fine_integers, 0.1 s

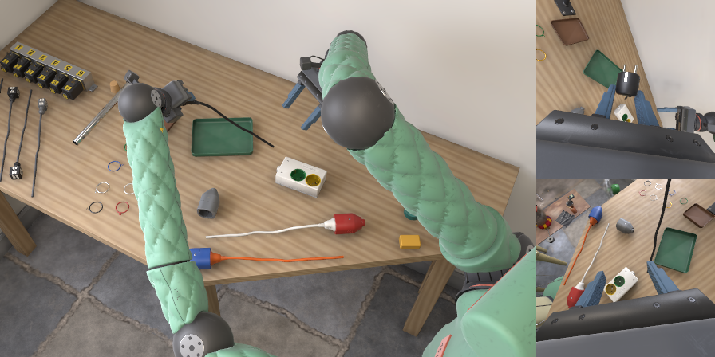R 616 -510 243, 43 49 -75, 79 -62 5, 72. L 870 -397 317, -6 -73 -69, -67 -48 57, 34. Camera 354 462 1382, 19 -54 -82, -95 -33 0
61619,-50998,24308,-24318,-12125,-9419,7230,87018,-39729,31671,21767,-8712,2910,3411

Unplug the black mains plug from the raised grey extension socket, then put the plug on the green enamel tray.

57908,-54006,26647,-25121,-10116,-10250,7230,85637,-44309,28755,21900,-8217,3458,1617
